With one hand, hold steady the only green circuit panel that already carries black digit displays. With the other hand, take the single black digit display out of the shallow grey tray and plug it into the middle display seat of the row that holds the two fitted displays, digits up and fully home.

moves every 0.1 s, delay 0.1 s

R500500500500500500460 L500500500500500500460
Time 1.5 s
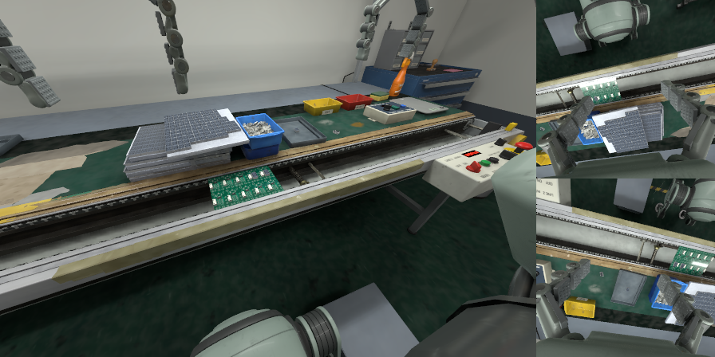C540 R562513366500600500407500464116e514461296 L456515302500600500407500464116e393468247

R506499506501497497460 L500503502501500499460
R516497516502494491460 L500508504502500499460
R530496527503490482500 L501514507503499498500
R543496537503486474500e499516520 L501520510505499496500
R550495541501485466460e495523524 L500523511506499496500
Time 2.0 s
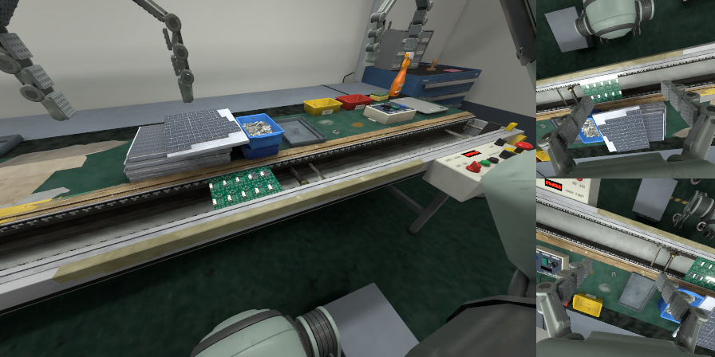C540 R571511375519598504413519453106e515464300 L456520305503600504407504463116e391470247

R553493542499486460460e488532526 L501523511506499496500
R551489541497487455460e482542528 L501523512506499496500
R547485540495488451460e479551528 L501522512507499496500
R538479540493488449473e479559527 L502522512507499496460
R527474540492488448500e481565525 L502522511506499496460
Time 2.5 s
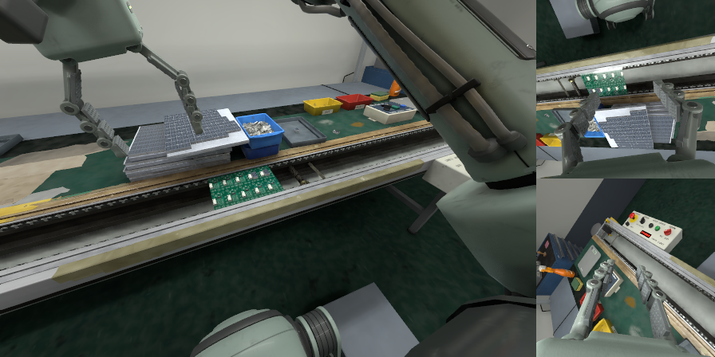C540 R599505396582556510464565433035e510483315 L457532311510598516408515463090e386475247

R514471541491487448500e484570520 L502523511506499495460
R502469541490486449500 L502522512506499495460
R491467541490484450500 L502522512506499496460
R484467542489483451500 L503522512506499496460
R476465540487484451500 L502522511506499496460e495508501
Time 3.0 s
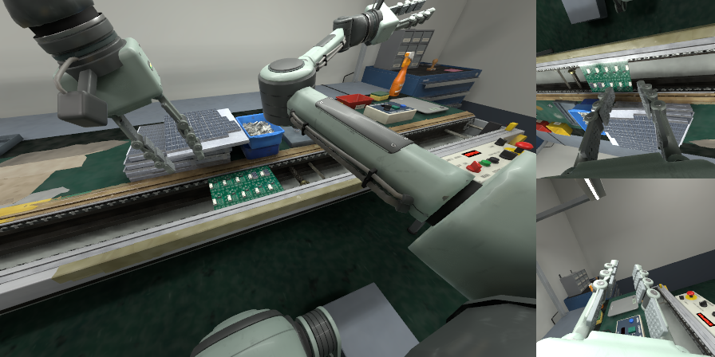C540 R603488419590471532543546422030e505520326 L458545318518595527411527463037e381482248

R470465539485486451500 L502522512506499496470
R463468535483488452500 L503522511507499496500
R457475532482490454500 L504521512506499496500
R452484527482493457500 L504520511506499496500
R451493521483497461500 L504519511506499497500
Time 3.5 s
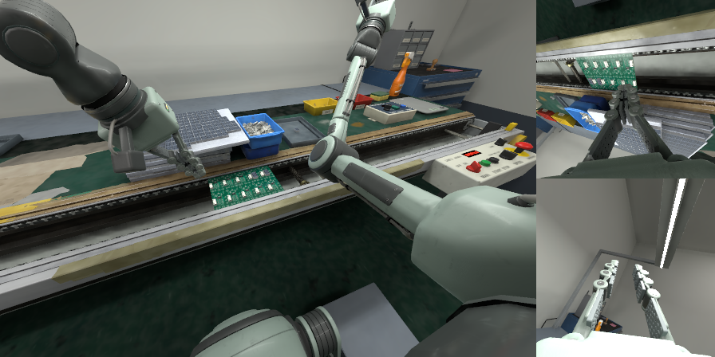C540 R585471438533431564567469432030e533556331 L460557324524589538414538466000e378488250

R449498515484499463500 L504519510505499497500
R445504509485501462500 L505520511506499496500e500508507
R442513504486502461500 L505520511506499496500
R441525500486503462500e566476486 L505518510
R446536496486503463500e556472485 L504514508501499499500
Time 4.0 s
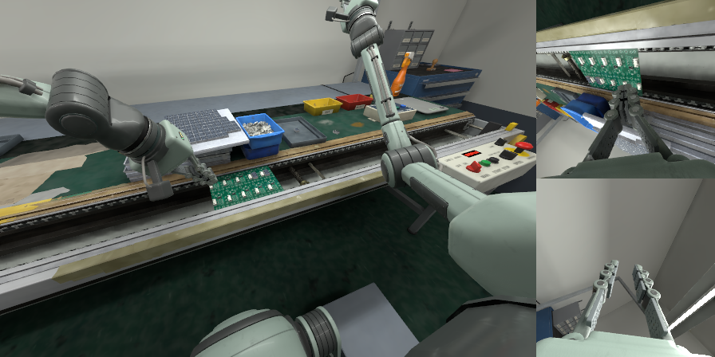C540 R555473444490446584522417449030e573558327 L463569330529583547418547468000e378493254

R454548492486503465500e551469483 L503510507
R464556489486503467500e544468483 L502507504501500500500
R471560486485502468500e536469484 L501504502
R476560484485500468500 L500502501
R480559482486499469500
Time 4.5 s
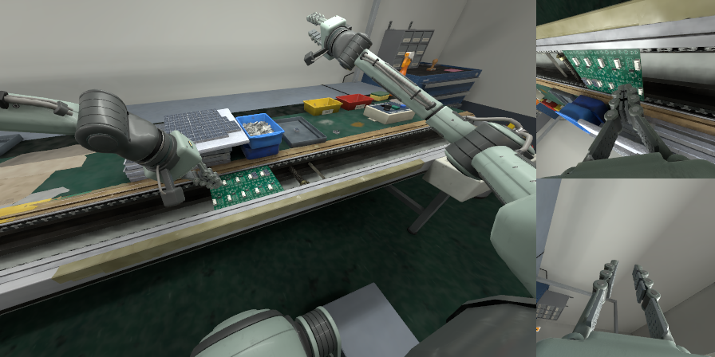C540 R534501439473483595463411474030e597544318 L464573333530582548418548468000e379495258

R481556481486497470500
R482551482486496471500
R484546483487495472500
R486541484487494474500
R489537486487493476500e497486504
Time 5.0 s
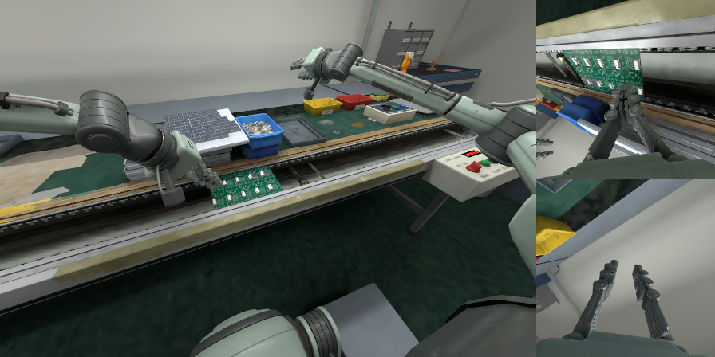C540 R525530430470524592421439490030e603535315 L464573333530582548418548468000e379495258

R491533488488492477500e494487506
R495530489487492478500
R497528490486492480500
R499527491487492482500
R501526491486492483500
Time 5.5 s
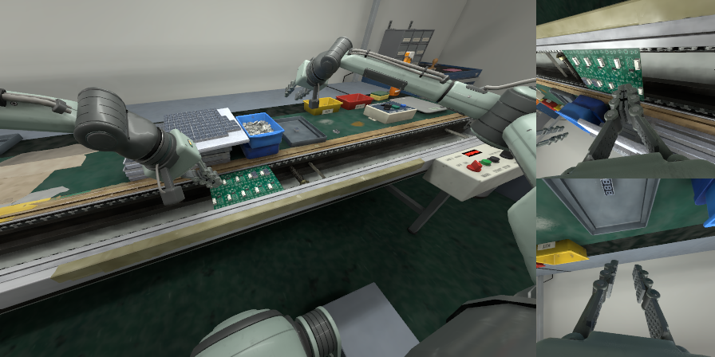C540 R521547423474557578405473488030e599528318 L464572333530582548418548468000e379495258

R503524490485492484500
R504521489485492486500
R505521489485492487500
R507519489484492488500
R507516488485493490500
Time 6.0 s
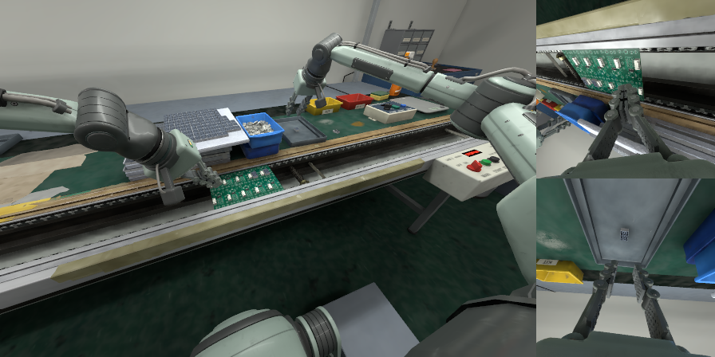C540 R523560417483583554403495477030e592526323 L464572333530582548418548468000e379495258

R506512490488495493500
R504508493492497495500
R502504497495499497500
R501502499
hold
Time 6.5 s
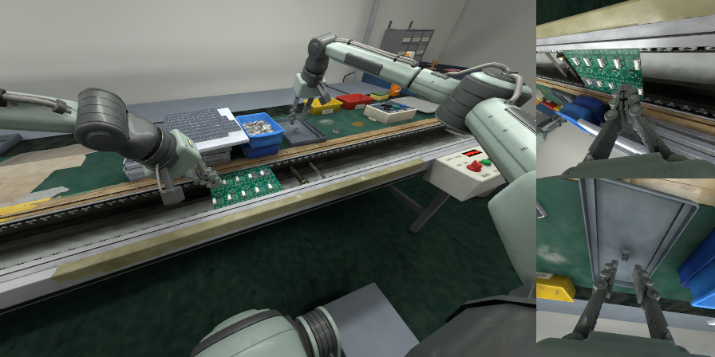C540 R526565414488592537404500471030e586525326 L464572333530582548418548468000e379495258

R500500500500500500500
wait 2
R500503502 L501503500
R501506504 L501506500
R501510504 L501509500
R500511503500499500500 L501510500
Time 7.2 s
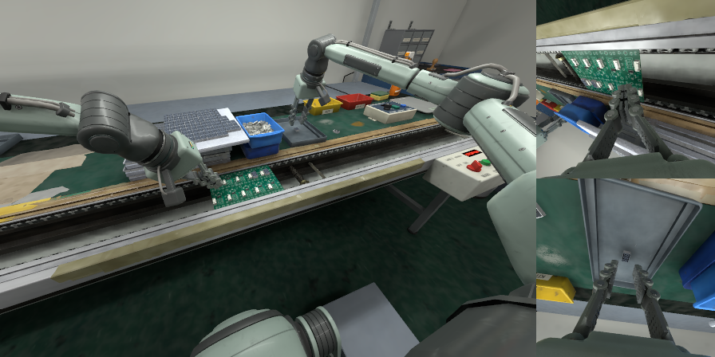C540 R526566414488592537404500471030e586525327 L464574333530582548418548468000e379496258

R500510502e501501500 L501509500
R500506501e501499499 L500507500
R500503500 L500505499
R500503500 L500505499
hold
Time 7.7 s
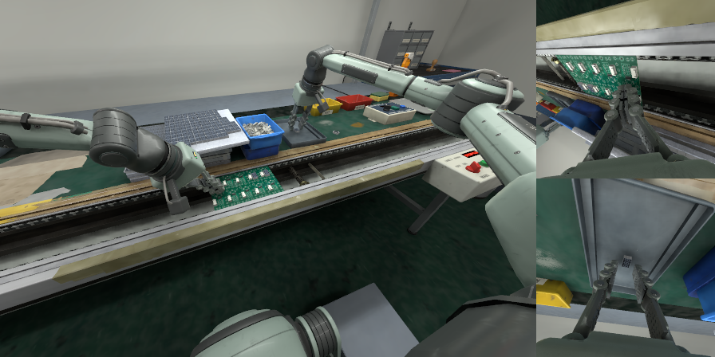C539 R526571415488592537405500470030e586527327 L465578333530582549418548469000e379498260

hold
R500501499
R500502499
hold
R500501500
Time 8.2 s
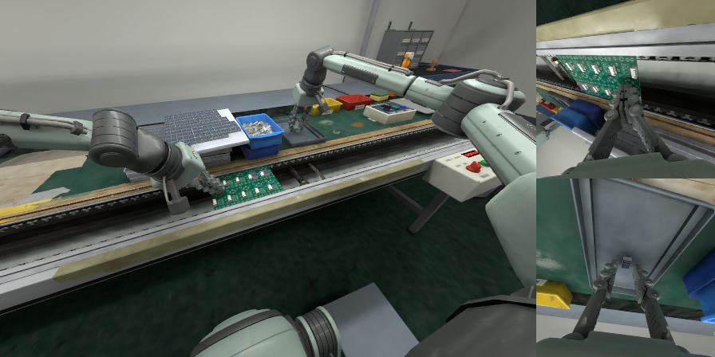C539 R526571415488592537405500470030e586527327 L465578333530582549418548469000e379498260

hold
hold
R500501500500500500470
hold
hold
R500500501
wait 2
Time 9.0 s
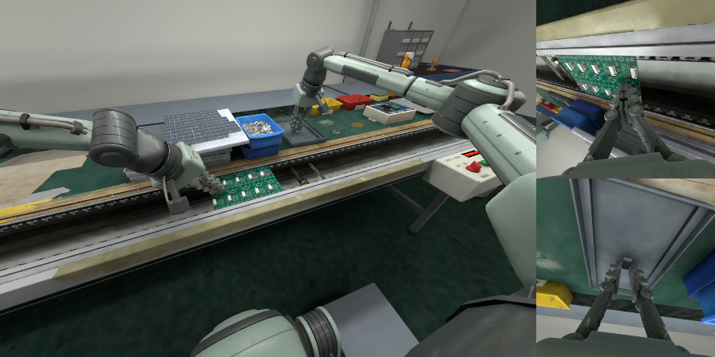C539 R526572415488592537405500470014e586527327 L465578333530582549418548469000e379498260

hold
hold
R500499500
R500490497
R501479494
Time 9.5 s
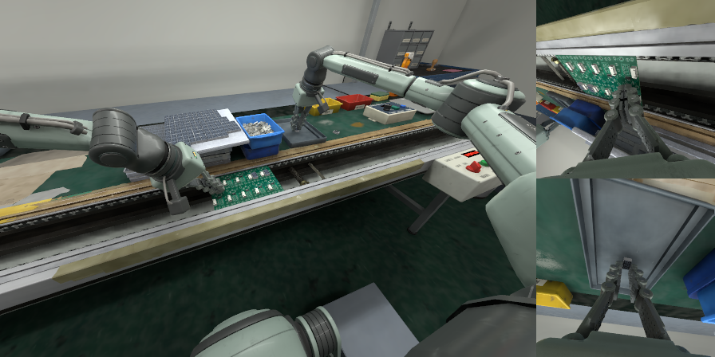C539 R526571415488592537405500470013e586527327 L465578333530582549418548469000e379498260

R500467487
R499461479
R497461472
R494466466499499500500e510486493
R491471462e511487492
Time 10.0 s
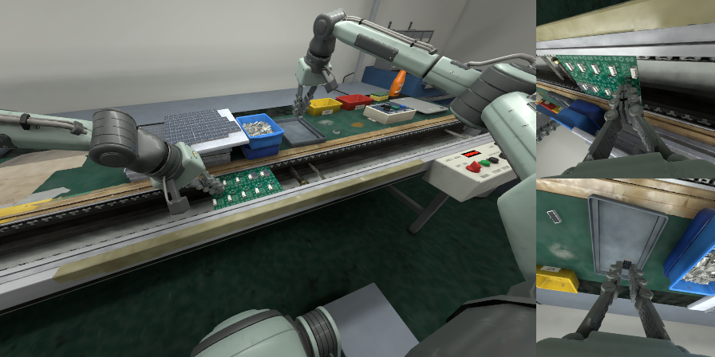C539 R525552404488592538405500470013e590522324 L465578333530582549418548469000e379498260

R488477459499499500500
R485483457499498500500
R483489456
R479494455499499500500
R476499456499499500500
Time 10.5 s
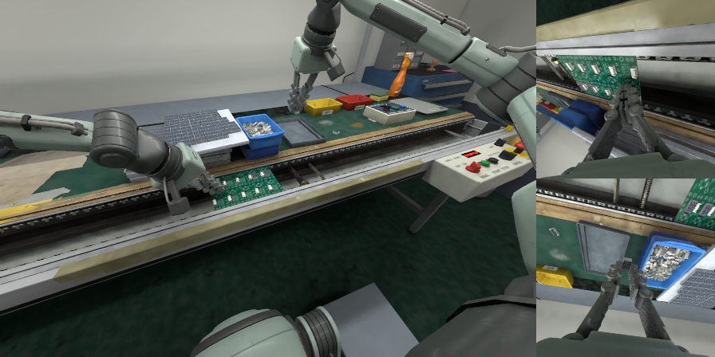C539 R517542380487592538405500467013e595518321 L465578333530582549418548469000e379498260

R475506458e496496502
R472511460498498500500
R470516462
R469520466499499500500
R467524471
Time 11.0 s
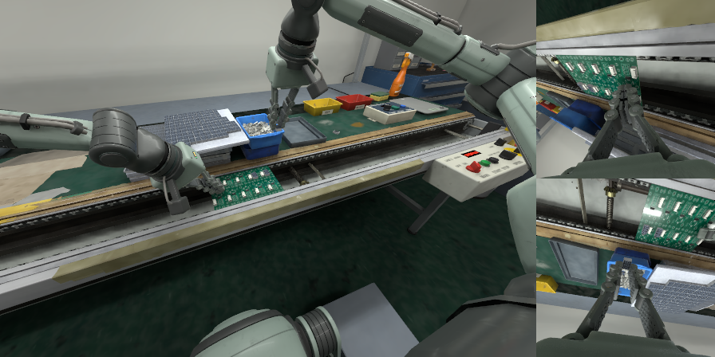C539 R502546358487592537406500466013e591516323 L465578333530582549418548469000e379498260

R467528475499498500500
R467532480e478505512
R469534485
R474532491500499501500
R479530496
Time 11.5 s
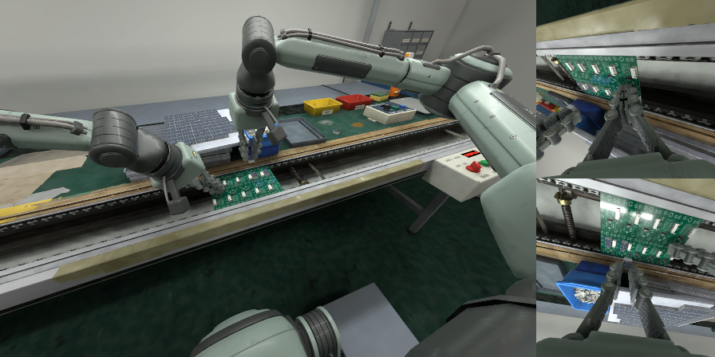C539 R486561348487592536407501464013e578519330 L465578333530582549418548469000e379498260

R486523499
R492517500
R497510501
R499505501
R500502501
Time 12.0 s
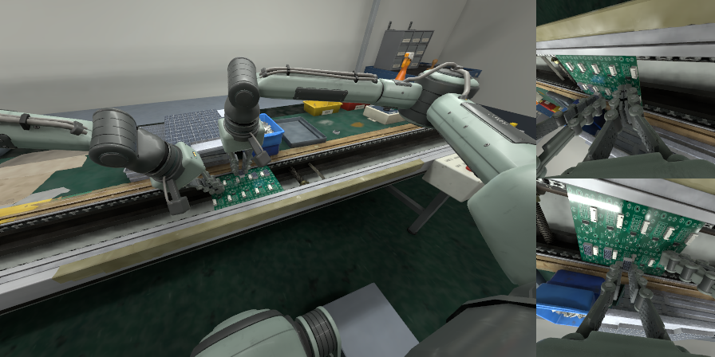C539 R479572347485592536407500463013e572524332 L465578333530582549418548469000e379498260

hold
hold
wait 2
R500505500500501500500
R501509499
R500509499
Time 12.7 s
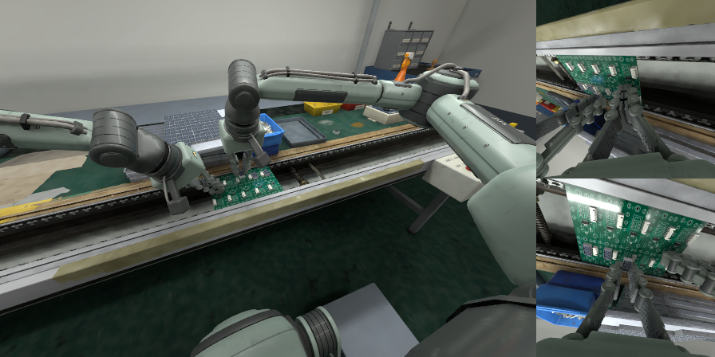C539 R479574347486592537407500464013e572525332 L465578333530582549418548469000e379498260

R500506500
R501503501
R503502502
R501502501
R498502500
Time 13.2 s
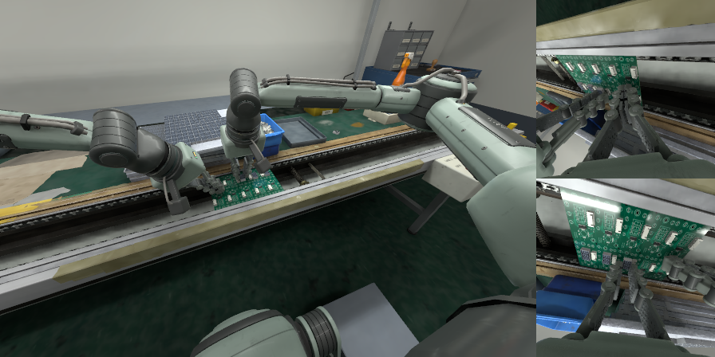C539 R479576347485592537407500464013e573526332 L465578333530582549418548469000e379498260

R499502501
R502502502
R501502502
R498502500
R499502501
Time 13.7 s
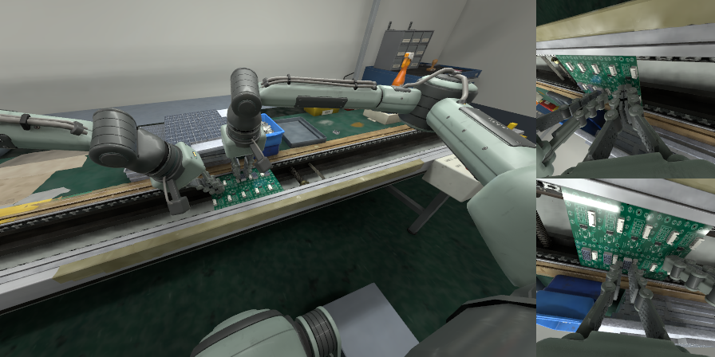C539 R479576347485592537407499464013e573526332 L465578333530582549418548469000e379498260

R502502502
R502503501
R499503500
R499503500500500499500
hold
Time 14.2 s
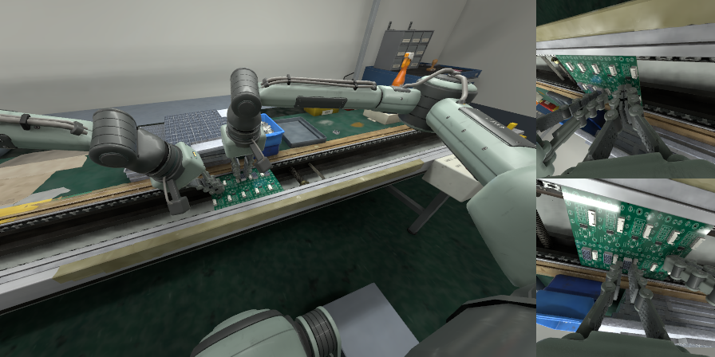C539 R479576347486592537407500464013e572527332 L465578333530582549418548469000e379498260

R500503500
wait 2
R501503500
hold
R500502500
R498502499
R499502500
R501502501
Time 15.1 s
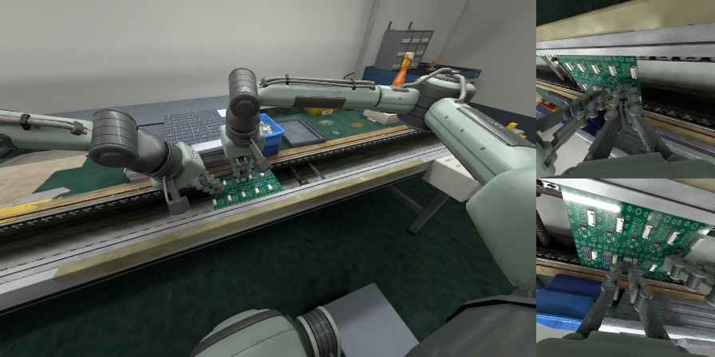C539 R479576347486592537407500464013e572526333 L465578333530582549418548469000e379498260

R500502501
R499502500
R500502501
R502502501
R501502501
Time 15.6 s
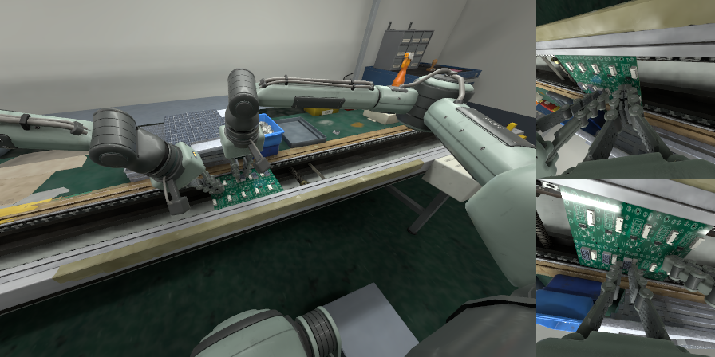C539 R479576347486592537407500464013e572527333 L465578333530582549418548469000e379498260

R500502500
hold
hold
R500501500
R500500500e500497500
Re500496500
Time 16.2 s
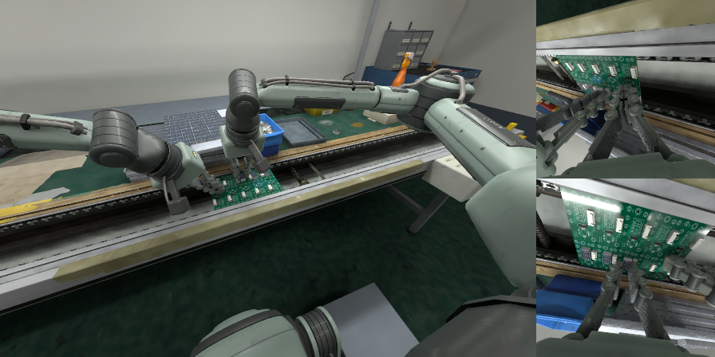C539 R479576347486592537407500464013e572527333 L465578333530582549418548469000e379498260

hold
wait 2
R500500500500500500510
R500500500500500500506
hold
hold
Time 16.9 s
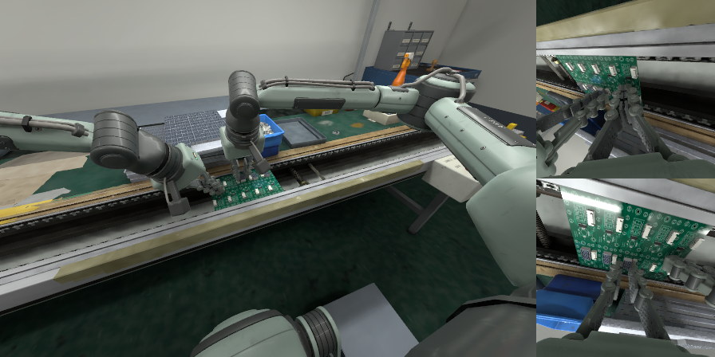C539 R479577347486592537407500464013e572526332 L465579333530582549418548469000e379499260

hold
hold
R500499501
R500496501
R500494501
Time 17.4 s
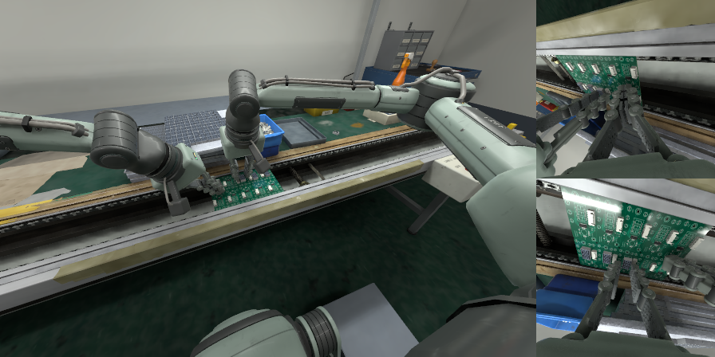C539 R479576347486592537407500464019e572526333 L465579333530582549418548469000e379499260

R500496501
R500498500
hold
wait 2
R500501501500500500481
hold
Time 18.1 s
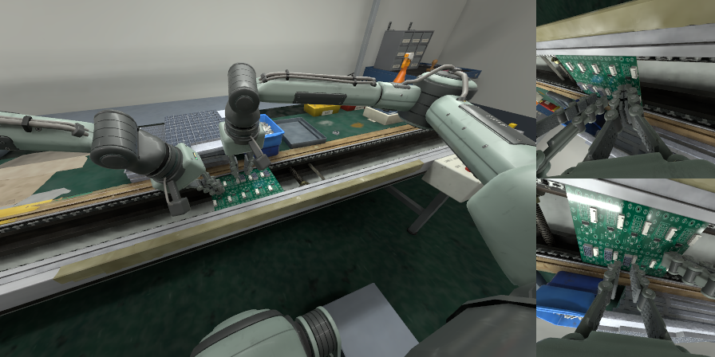C539 R479574347486592537407500464019e572525333 L465579333530582549418548469000e379499260

hold
hold
hold
hold
R500503500
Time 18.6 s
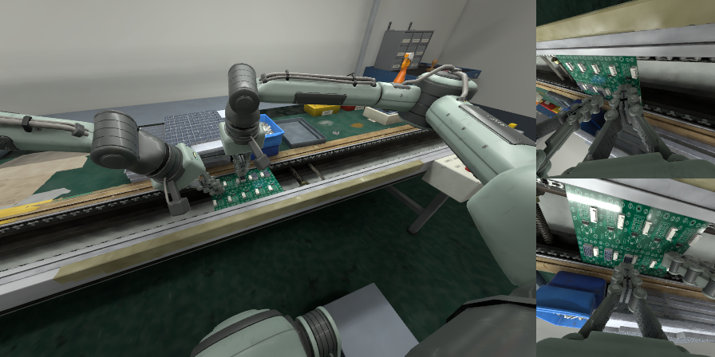C539 R479574347486592537407500464000e572525332 L465579333530582549418548469000e379499260

R500507500
R500510500
R500512500
R500514500
R500514500
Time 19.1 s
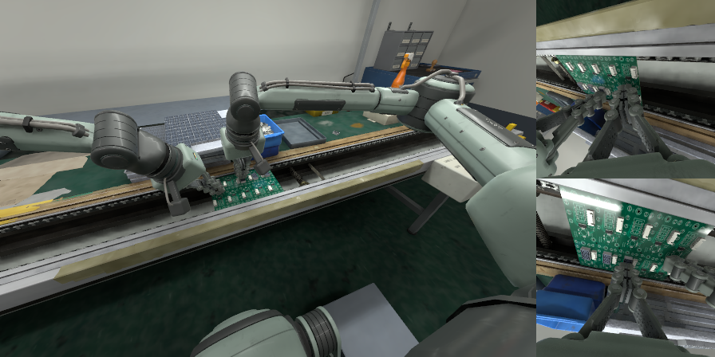C539 R479577347486591538407500464000e572527333 L465579333530582549418548469000e379499261

R500515500
hold
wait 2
R500508500
R500502500
R500494500 L500500500
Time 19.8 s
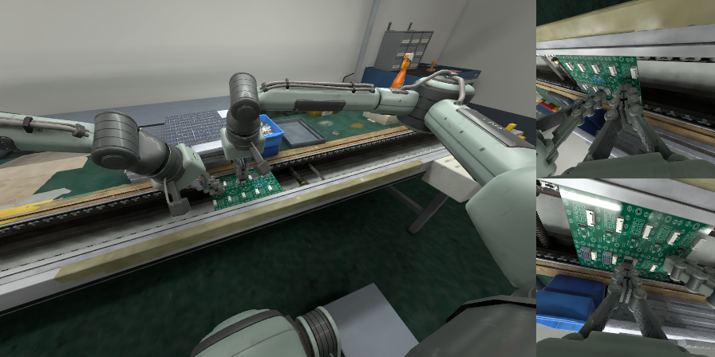C539 R479577347486591538407500464000e572527333 L465579333530582549418548469000e379499260

R500485499 L500494500
R501478498 L499485499
R501477496e500485499 L499478499
R501484496 L499482499
R501492498 L499490499
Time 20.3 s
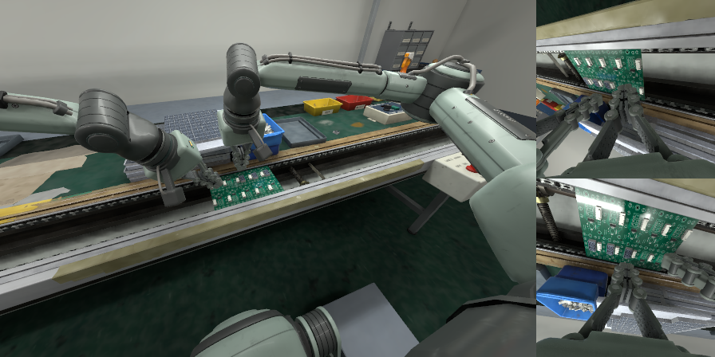C539 R479568346486592537407500464000e572522332 L465573333530582548418548469000e379496258

R500497499 L500496500e500495498
L500499500e502496500
hold
hold
R506489497500500500540 L495491492500500500540
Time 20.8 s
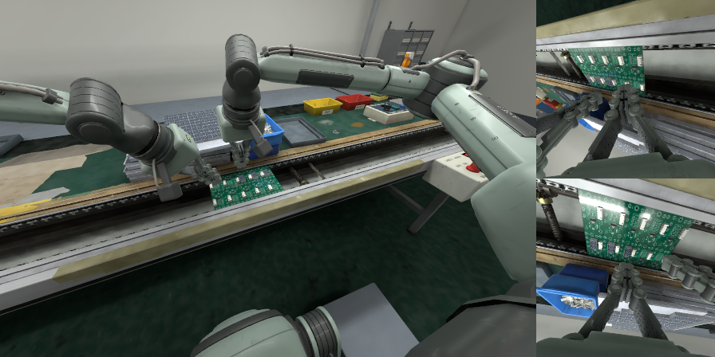C540 R480566345486592537407500464000e572520332 L464570332530582548418548468000e379494257

R512477493500500500540 L489481483500500500540
R516469489500500500540 L486473477500500500540
R517467488499500500540 L484472476499500500540
R515473491499501500540 L487477480499500500540
R510481494500500499529 L491484486500500500536e493496479
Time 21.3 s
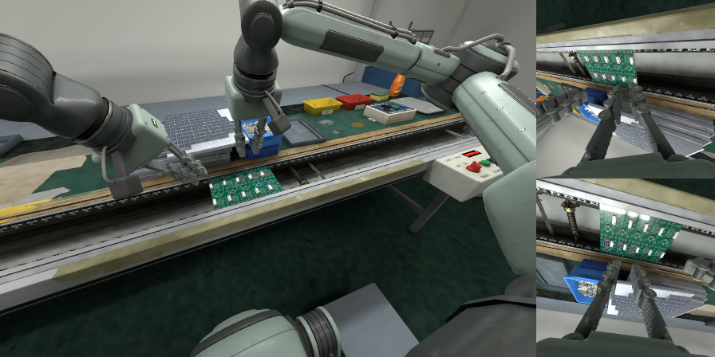C540 R486553341486592537407500464022e577516330 L458559324530582548418548468014e373492244

R505491498 L495493493
R501497499500500500500 L499498498
R500501500
hold
hold
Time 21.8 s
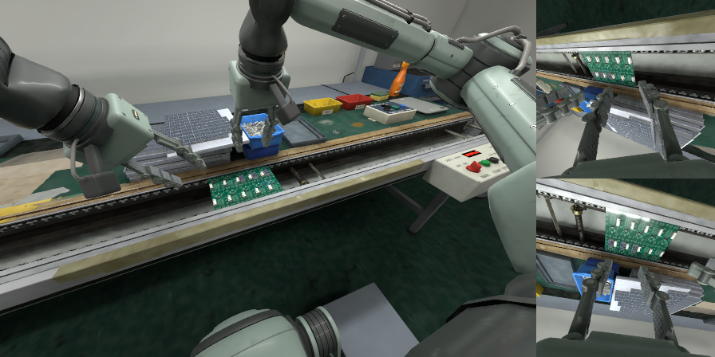C540 R489548339486592537407500464051e579514329 L456555320530582548418548468050e371491239

hold
hold
hold
hold
hold
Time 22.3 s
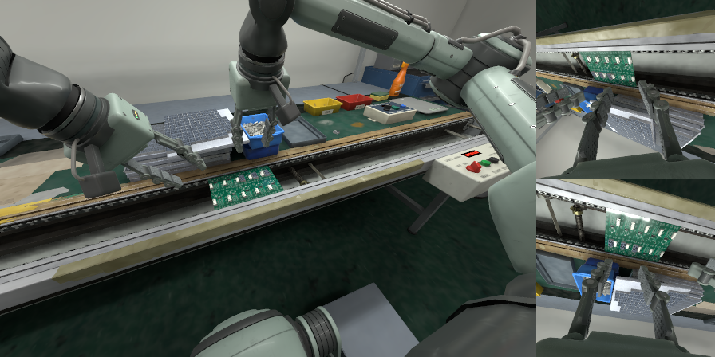C540 R489548339486592537407500464051e579514329 L456555320530582548418548468050e371491239

hold
hold
hold
hold
hold
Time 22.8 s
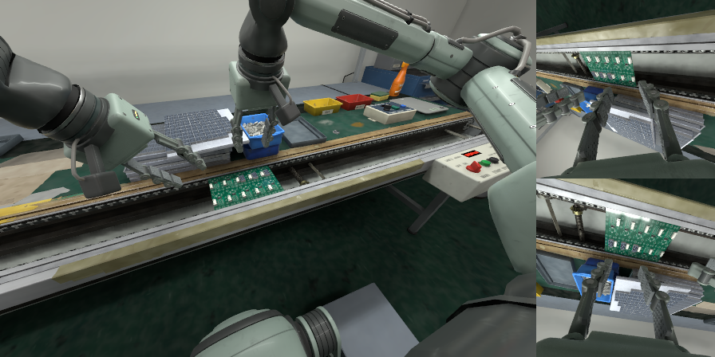C540 R489548339486592537407500464051e579514329 L456555320530582548418548468050e371491239

done
